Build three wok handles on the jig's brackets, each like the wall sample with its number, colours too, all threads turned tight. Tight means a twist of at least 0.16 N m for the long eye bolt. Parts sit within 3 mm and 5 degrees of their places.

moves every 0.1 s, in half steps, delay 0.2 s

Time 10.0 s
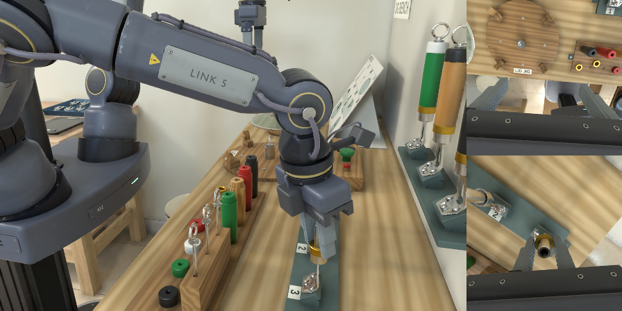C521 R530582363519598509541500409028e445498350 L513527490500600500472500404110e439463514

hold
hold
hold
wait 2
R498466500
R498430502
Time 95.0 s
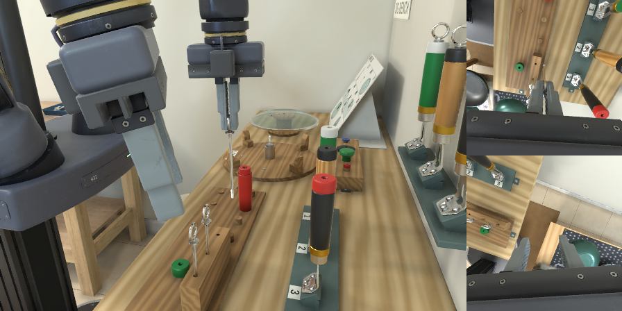C521 R485534316521598503515500401045e404458346 L499540391501600499599499485004e453459452

L580450556500488498500
L582448558500488498500
L580452556500490500500
L582450556500490500500
L582452556500488500500
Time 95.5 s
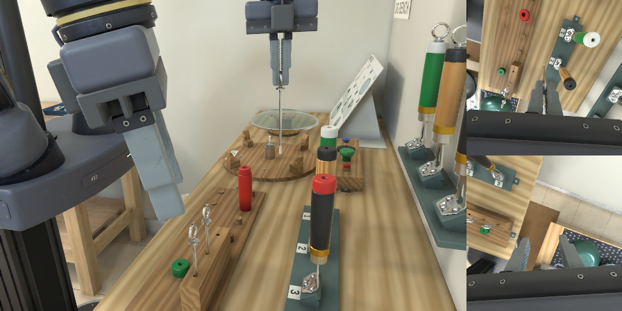C521 R485534316521598503515500401045e404458346 L521526405502600498600498496004e461460458

L578456554498488498500
L562486545498488498500
L541516532500490498500
L517522517
R498500502
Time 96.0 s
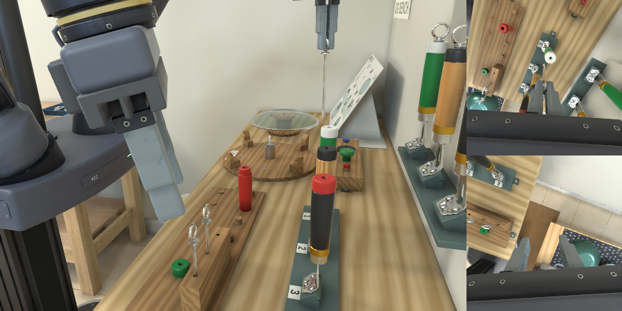C521 R485534316521598503515500401045e404458346 L542515419503600498600498507004e474470460

hold
hold
L498502502
hold
L498508504
L498518504
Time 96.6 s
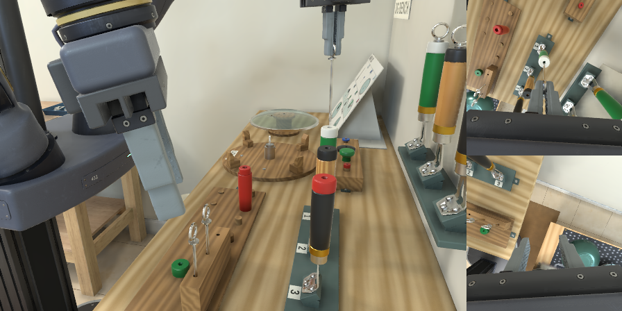C521 R485534316521598503515500401045e404458346 L545518421503600498600497509004e476471461

L498528504502498500500
L498532504502494500500
L500538504502486502500
L500548502502474502500
L502560502502466504500
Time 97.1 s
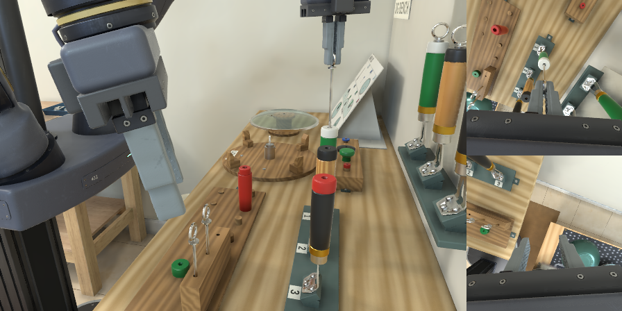C521 R485534316521598503515500401045e404458346 L545523421503600499599497511004e475471460

L502560500500464504500
L502558502500464502500
L498556502500462500500
L496550502500464500500
L498548504500466500500
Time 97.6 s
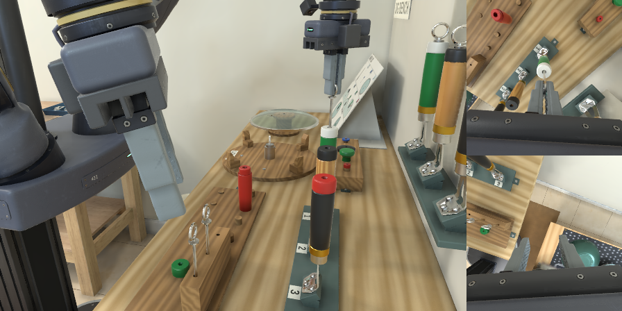C521 R485534316521598503515500401045e404458346 L546537420500600501592500539004e477475458

L498542504500472500500
L498536504500478500500
L498522502500486498500
L498512502
hold
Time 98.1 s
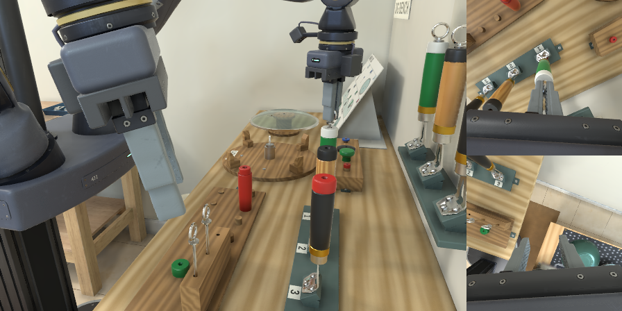C521 R485534316521598503515500401045e404458346 L546549420499600501577500563004e478477456

hold
R499514528500484504485
R495528556498466506500e500504496
R495538578498452508500
R492542584496446510500
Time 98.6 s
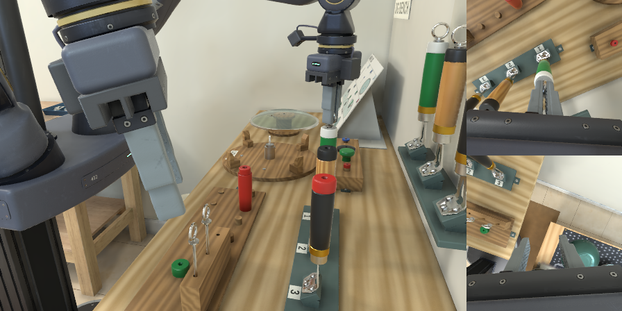C521 R485535318520598504519500402045e404458346 L546550420499600501575500566004e478478456

R494546588496444510500
R494546590494444508500
R494544588494444508500
R494546588494444508500
R494548586492444508500
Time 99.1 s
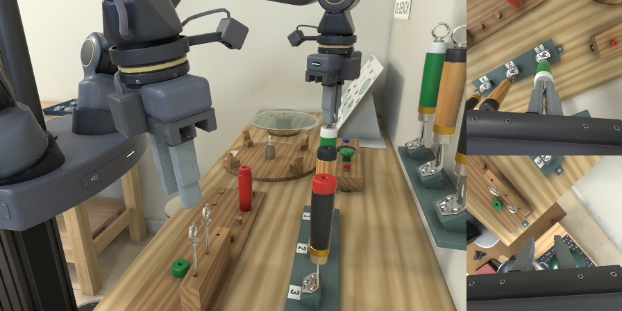C521 R484546339509599507563500422030e407459346 L546550420499600501575500566004e478478456

R495550576492446506500
R496552552492450504500
R497552526494460502500
R498534508496478502500
hold
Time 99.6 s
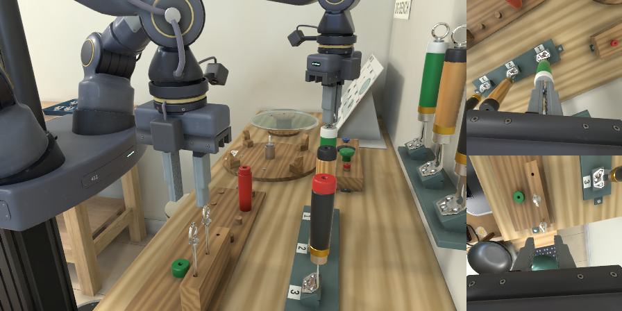C521 R483558358501600503591501459030e416462346 L546550420499600501575500566004e478478456

L500506504498500500500
hold
hold
hold
R500520502
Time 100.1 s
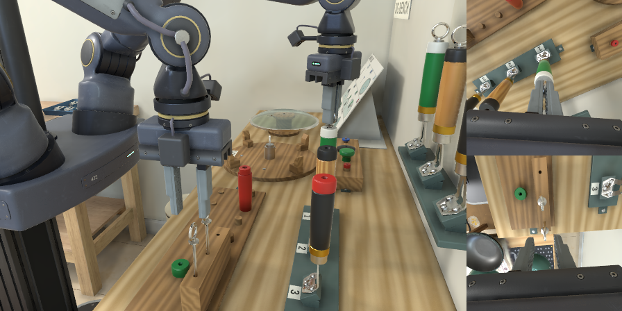C521 R483563360499600500596501472030e418464345 L546550420499600501575500566004e478478456

R500542502500500498500
R500548502
R500542502500500500470
R500526504
R500510504
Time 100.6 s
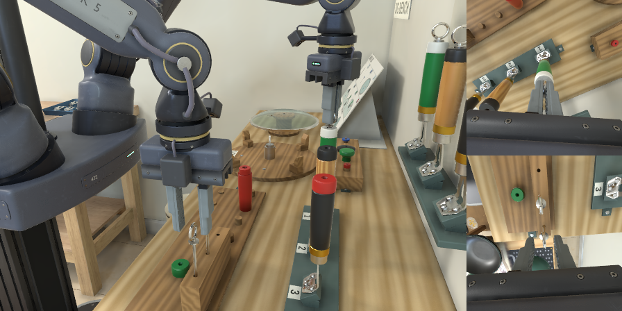C521 R483571360500600501596500472030e421466344 L546550420499600501575500566004e478478456

hold
R498502502
hold
hold
hold
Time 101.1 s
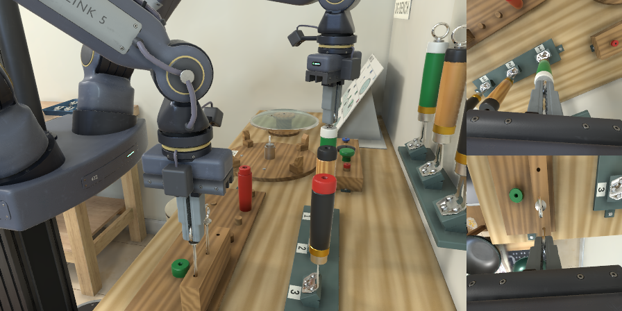C521 R483573360500600501596500472004e423468343 L546550420499600501575500566004e478478456

hold
R500466502498488500500
R500430502500476500500e464476504
R502404502500468500500
R510400502500464500500
R538406506500462500500
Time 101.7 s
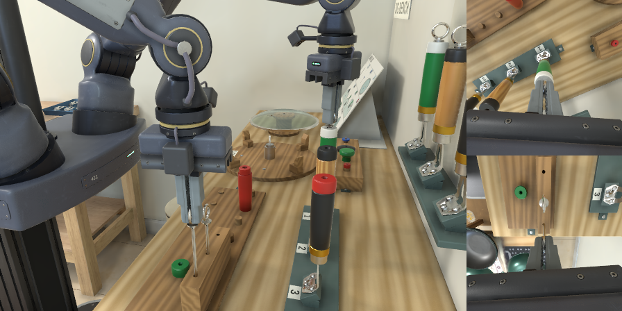C521 R483563360500600501599500483003e419465344 L546550420499600501575500566004e478478456

R566420507500462500500
R582426508500462500500
R582430510500464500500
R582428510500464500500
R580428508500462500500
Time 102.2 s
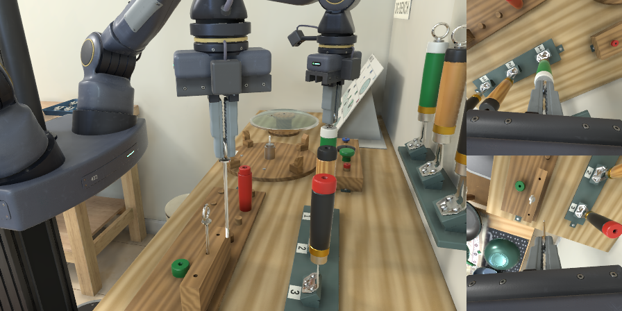C521 R498540360499600501598500518003e421464346 L546550420499600501575500566004e478478456

R582428508498462498500
R580430508498464498500
R572440507500468500500
R562450505500470500500
R550470504498472498500
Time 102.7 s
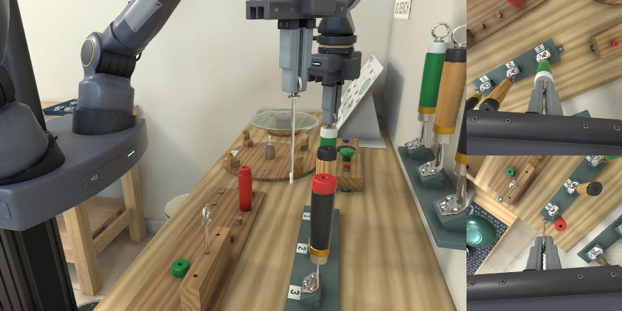C521 R519520362499600501586500550003e440472353 L546550420499600501575500566004e478477456

R534502506498474498500
R516522503498480500500
R504516500500490500500
hold
R498502502
